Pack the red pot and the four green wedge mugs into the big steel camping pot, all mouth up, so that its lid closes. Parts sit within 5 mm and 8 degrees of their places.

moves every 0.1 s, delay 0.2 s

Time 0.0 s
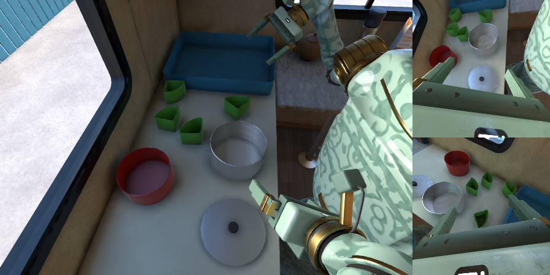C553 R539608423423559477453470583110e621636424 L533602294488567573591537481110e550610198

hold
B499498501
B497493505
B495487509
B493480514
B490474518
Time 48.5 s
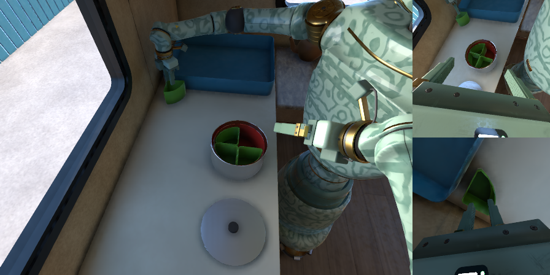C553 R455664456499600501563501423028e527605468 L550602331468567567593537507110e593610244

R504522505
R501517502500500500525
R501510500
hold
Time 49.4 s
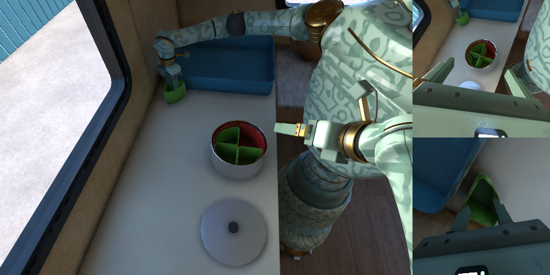C553 R457672458499600502563502423049e528608468 L550603331468567567593537507110e593610244

R500482500
R500483500
R500486500
R501492500
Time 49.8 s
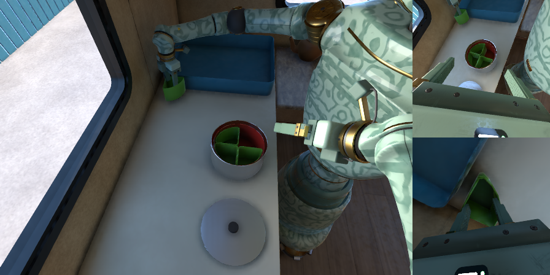C553 R457666458499600502563502423049e528605469 L550602331468567567593537507110e593610244

R501496500
hold
hold
R504488496500496500500
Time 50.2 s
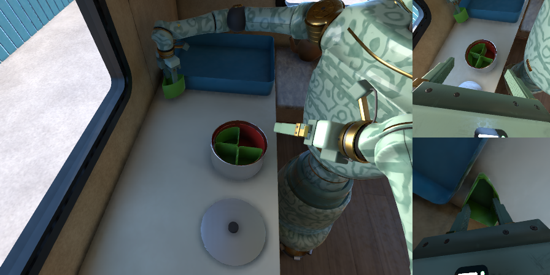C553 R457664458499600502563502423049e528604470 L550602331468567567593537507110e593610244

R510477491500491500500
R520473482500486500500
R529475473500483500500
R534478468501482500500
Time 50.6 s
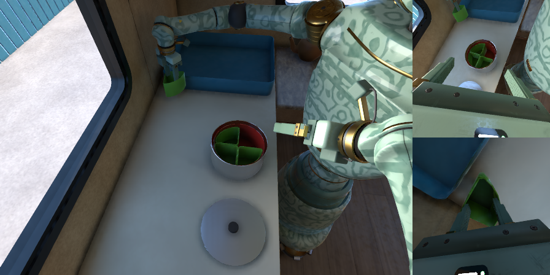C553 R461656453499600502572502431049e530601473 L550602331468567567593537507110e593610244

R536482466500482499500
R536486465500482499500
R537488465500482499500
R538488465500482499500
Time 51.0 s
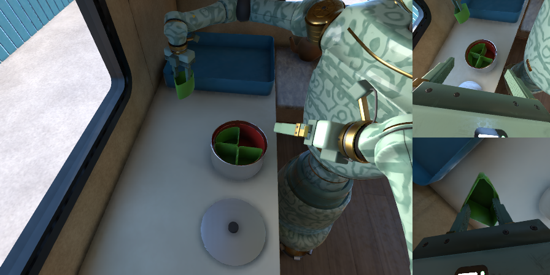C553 R475648438498600502588503452049e535598478 L550602331468567567593537507110e593610244

R537489464500482499500
R537490464500482499500
R537489464500482499500
R537489464500482499500
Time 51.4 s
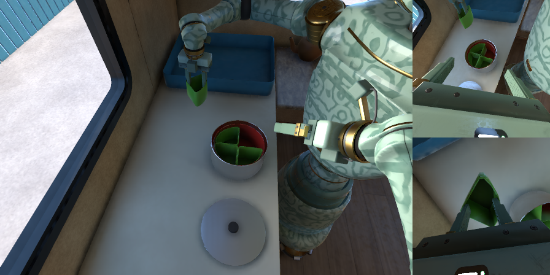C553 R490644422498600502597502477049e534597478 L550602331468567567593537507110e593610244

R537490464499482499500
R537489464499482499500
R537489464500482499500
R536490464500482499500
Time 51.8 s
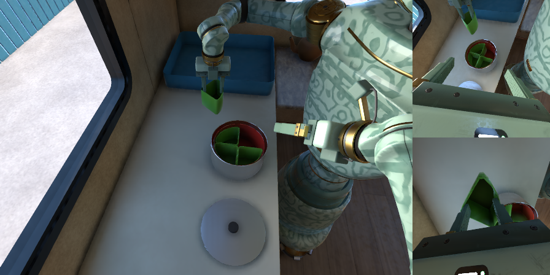C553 R505639406499600501600501504049e529598472 L550602331468567567593537507110e593610244

R537491464500482500500
R537494464500482500500
R537497464500482499500
R535504464500482499500
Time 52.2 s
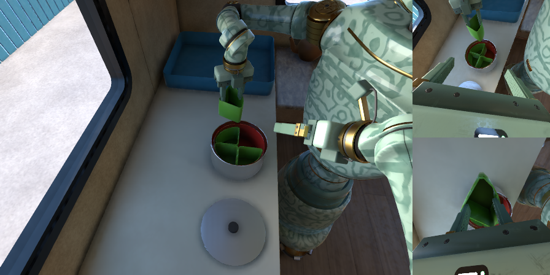C553 R520636390498600502595501530049e520599459 L550602331468567567593537507110e593610244

R530511468500484499500
R521517478499487499500
R511519488499491499500
R504512495499495499500
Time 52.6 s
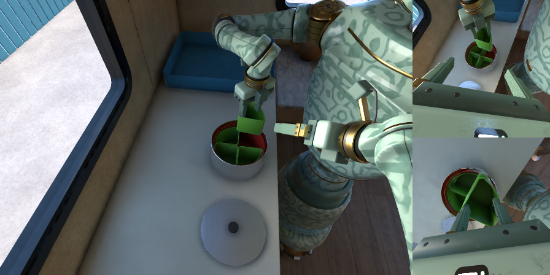C553 R532640377499600502586500552049e514603443 L550602331468567567593537507110e593610244

hold
hold
R500503499500499500500
R500507497
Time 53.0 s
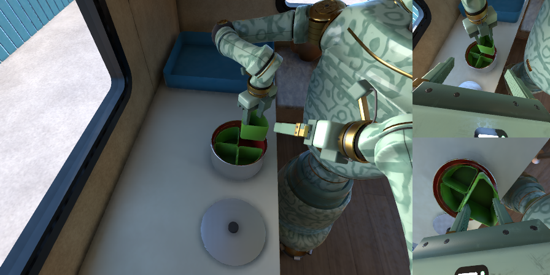C553 R533643375499600501583500556049e514605442 L550602331468567567593537507110e593610244

R500511498499499500500
R500514499
R500515500
R501515500
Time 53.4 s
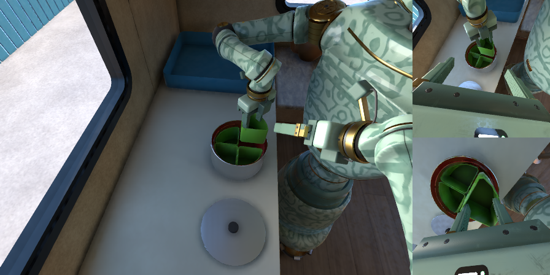C553 R533648375499600500582500557049e515607442 L550602331468567567593537507110e593610244

R500515500
R500517500
R500521501
R501526503
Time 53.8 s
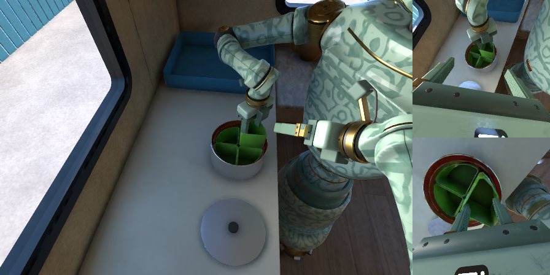C553 R533655375499600500582500557049e516611443 L550602331468567567593537507110e593610244

R501527504e505507507
R501524503e503501506
R500517501e502501503
R500510500
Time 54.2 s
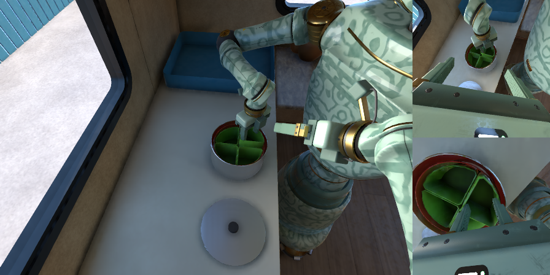C553 R533667376499600501582500557049e518615446 L550602331468567567593537507110e593610244

R500506499
R500505498
hold
hold
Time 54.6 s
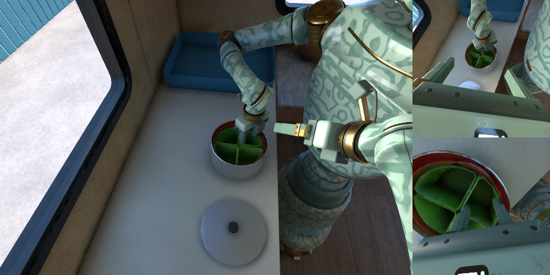C553 R533671376499600501582500557049e519616446 L550602331468567567593537507110e593610244

hold
R501499500500500500490
R501499500500500500490
R500499500500500500495
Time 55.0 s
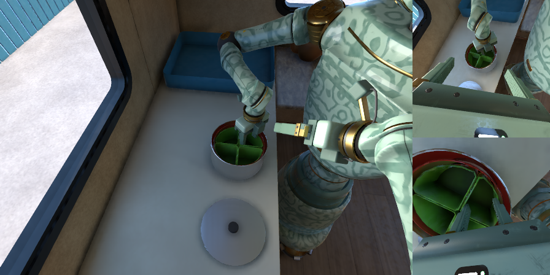C553 R533671376499600501582500557039e519616445 L550602331468567567593537507110e593610244

R500500500
hold
hold
hold
hold
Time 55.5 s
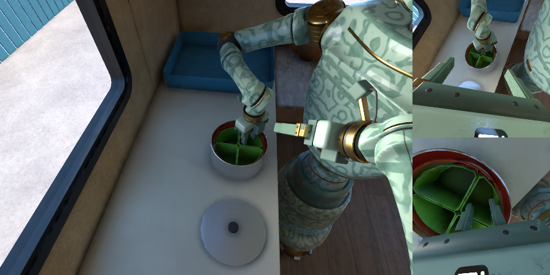C553 R533671376499600501582500557034e519616445 L550602331468567567593537507110e593610244

R501487500 L494505495501497499500
R500475501 L488512489502493498491
R496474502500496503500 L483524485504490496500
R492478503500491505500 L480535483504489496491
R486483505501487507500 L479540481504488495500
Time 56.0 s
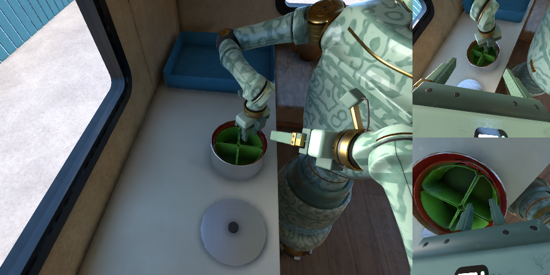C553 R532663376498600500581502559034e517612445 L545608327465566566593533516101e598614243

R481487507501485509500 L480541481504487495493
R479489507500484510500 L480542481504487495500
R479489507500483510500 L479542481504487496493
R479490507500484509500 L479541481504487496500e516521508
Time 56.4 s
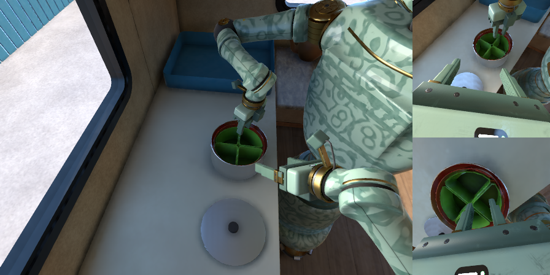C553 R525657378485599499566510575034e516604448 L536626320458565563591524535086e608623243

R478491507500484509500 L479541481505487495493
R478491507500484510500 L479542481505486495500
R478491507500484510500 L479542481504486495493
R478491507500484510500 L479541482504487495500
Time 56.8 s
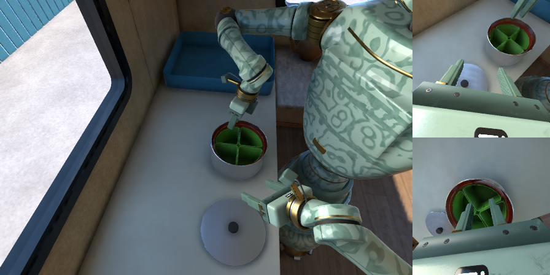C553 R515653382472596495543517589034e518598455 L526644312451564559583515553072e614632246

R478491507500484510500 L479541482504487496495
R478491507501484509500 L481541483504487496500
R479491506500484509500 L485539486504488496500
R479491506500484510500 L490532491503490497500
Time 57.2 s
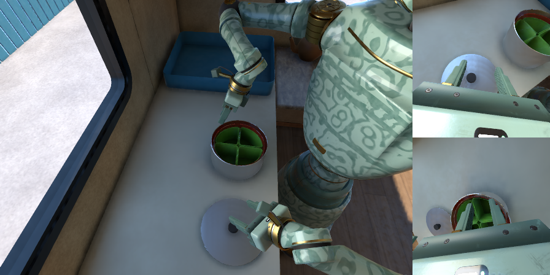C553 R506649385461591488517520596034e522595463 L517663304445564553572505569060e615638252

R479491506500484510500 L495524495502493498500
R479490506500485510500 L498512498501496499500
R479490506500485509500 L499504499
R479491506500484509500
